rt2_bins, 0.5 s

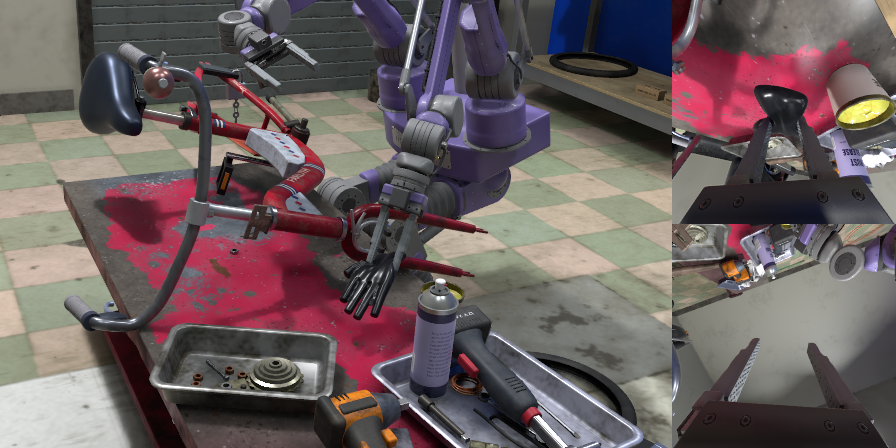R 588 299 423, 2 99 -14, -90 8 43, 70. L 514 508 117, 47 20 -86, -53 85 -9, 37. Camera 1435 1598 815, -54 -74 -40, -82 57 6

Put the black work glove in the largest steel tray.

0 128 128 128 128 128 128 32 83 141 177 117 113 199 142
